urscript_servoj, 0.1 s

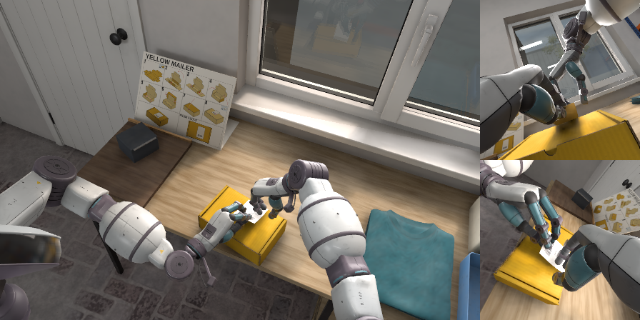R joints 97 48 -71 89 99 -69 -47, 765 -202 884, -2 -8 -100, 16 98 -8, 19, tips 22 39 153, 30 78 154, 6 77 154. L joints 95 23 -108 110 -42 -82 116, 710 -149 885, 82 -33 -48, -50 3 -87, 0, tips 22 -49 154, 30 -65 155, 6 -66 153. Torso joints 421. Base. Camera 101 -394 1895, 61 27 -75, 43 -90 3
servoj([1.6951, 0.8400, -1.2391, 1.5453, 1.7273, -1.2047, -0.8139]) # right
rq_move(215) # right
set_thumb([0.022, 0.039, 0.153]) # right
set_index([0.030, 0.078, 0.154]) # right
set_middle([0.006, 0.077, 0.154]) # right
servoj([1.6564, 0.3988, -1.8866, 1.9225, -0.7326, -1.4318, 2.0223]) # left
rq_move(255) # left
set_thumb([0.022, -0.049, 0.154]) # left
set_index([0.030, -0.065, 0.155]) # left
set_middle([0.006, -0.066, 0.153]) # left
set_torso([0.421])
set_base([0.000, 0.000, 0.0000])

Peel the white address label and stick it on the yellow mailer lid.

servoj([1.6932, 0.8409, -1.2384, 1.5462, 1.7281, -1.2024, -0.8157]) # right
set_thumb([0.022, 0.038, 0.153]) # right
set_middle([0.005, 0.077, 0.154]) # right
servoj([1.6423, 0.3955, -1.8996, 1.9138, -0.7499, -1.4394, 2.0328]) # left
set_thumb([0.024, -0.056, 0.151]) # left
set_index([0.030, -0.059, 0.153]) # left
set_middle([0.006, -0.064, 0.152]) # left
set_base([0.000, 0.000, 0.0002])
